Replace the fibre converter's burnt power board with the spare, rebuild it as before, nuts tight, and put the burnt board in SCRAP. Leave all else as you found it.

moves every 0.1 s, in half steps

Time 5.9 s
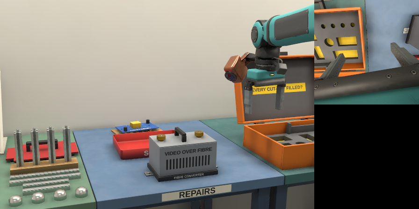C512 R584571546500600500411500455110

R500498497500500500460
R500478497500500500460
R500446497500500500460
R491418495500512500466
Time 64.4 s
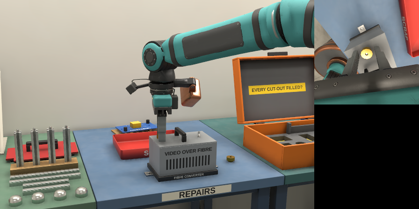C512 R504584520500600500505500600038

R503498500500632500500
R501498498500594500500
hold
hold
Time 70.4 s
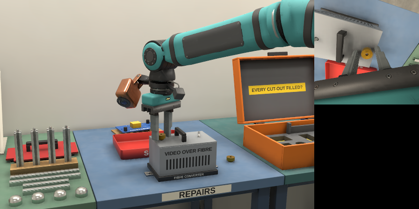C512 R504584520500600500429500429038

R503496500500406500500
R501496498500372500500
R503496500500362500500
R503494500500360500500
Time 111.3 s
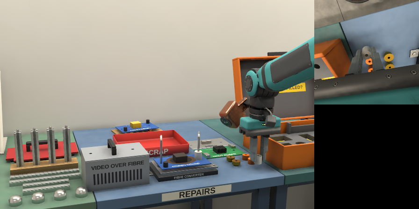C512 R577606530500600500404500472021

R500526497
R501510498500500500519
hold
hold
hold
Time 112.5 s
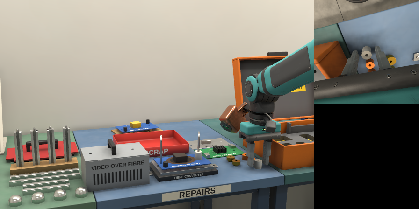C512 R577609529500600500404500472040

R496458499
R473428498
R446410497
R413408495
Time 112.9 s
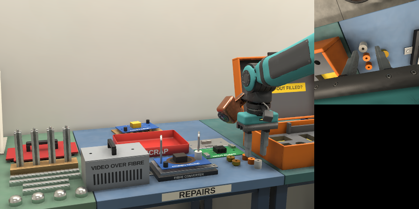C512 R573599529500600500404500472040

R393414494
R380424494
R377428494
R375432495
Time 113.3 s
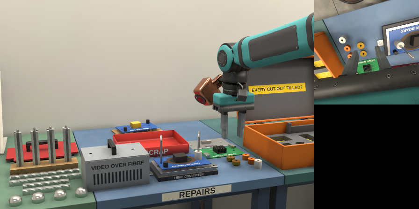C512 R554585529500600500404500472040

R376444493
R390486495
R413536495
R447586498
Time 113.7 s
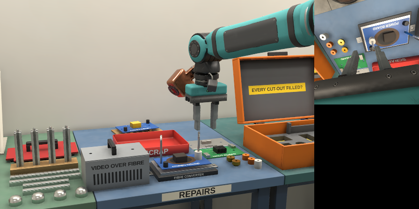C512 R535581528500600500404500472040

R476610498
R496602499
R503576497
R503542497
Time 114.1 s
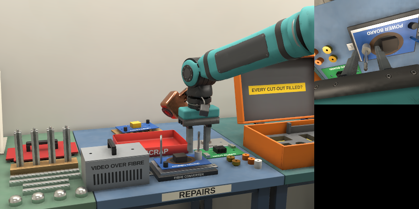C512 R532598528500600500404500472040

hold
hold
hold
R501498498500498500460
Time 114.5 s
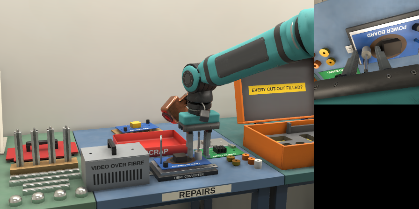C512 R532601528500600500404500472040

hold
hold
hold
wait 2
R500476500
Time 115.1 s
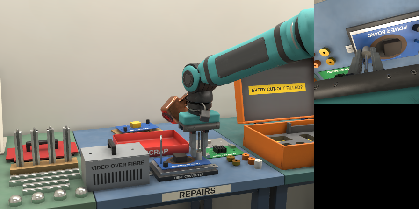C512 R532601528500600500404500471021

R500450500
R500422500
R501408498
R500402497
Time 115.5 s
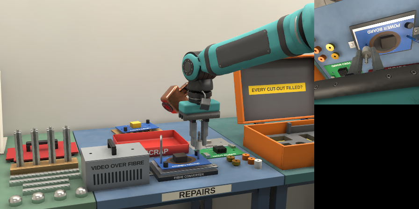C512 R532590528500600500404500471021

R504404498
R529432496
R561468496
R589512493
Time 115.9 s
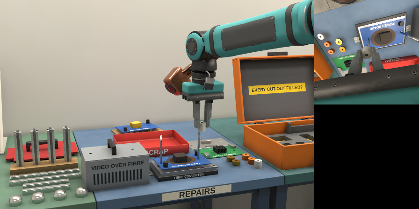C512 R536578528500600500404500471021

R597542492
R599562491
R596570491
R587578492
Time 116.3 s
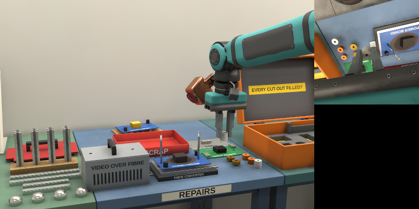C512 R552587527499600500404499471021

R576586493
R556588495
R536582494
R518564497
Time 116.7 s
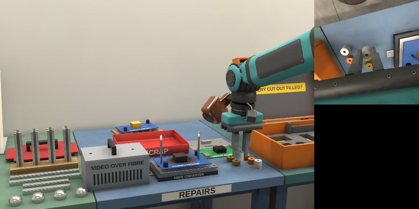C512 R563602526500600500404500471021

R507546498
R501524498
R501508498500500500519
R501500498
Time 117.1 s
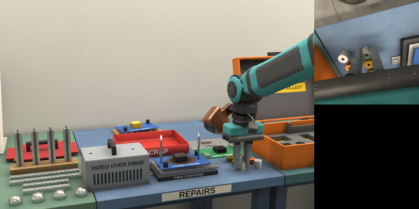C512 R564608526500600500404500471029

hold
hold
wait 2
R500478497
R500456497
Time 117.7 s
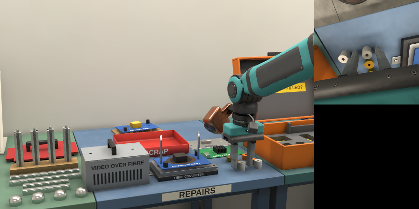C512 R564608526500600500404500471040

R500418497
R496390499500500500514
R478378498
R453384497
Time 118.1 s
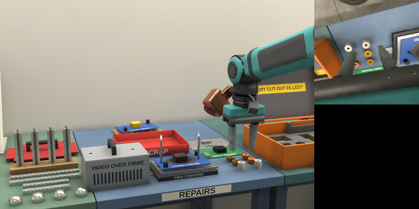C512 R563592526500600500404500471054

R420410496
R393436494500500500500
R373462493
R366476493
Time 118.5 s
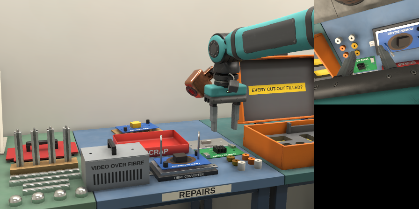C512 R547579525500600500404500471054

R363488493
R366498493
R387530492
R414564494
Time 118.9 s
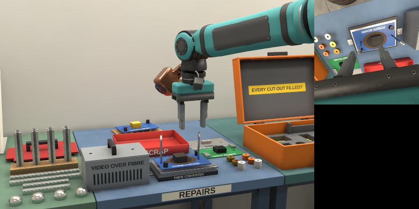C512 R524579524501600500404501471054

R449598496
R477612496
R494598498
R501570498
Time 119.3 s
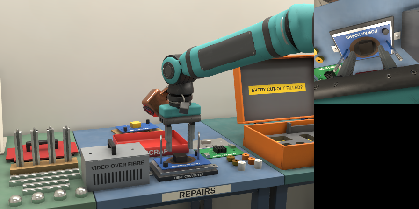C512 R518596524500600500404500471054

R501538498
hold
hold
hold
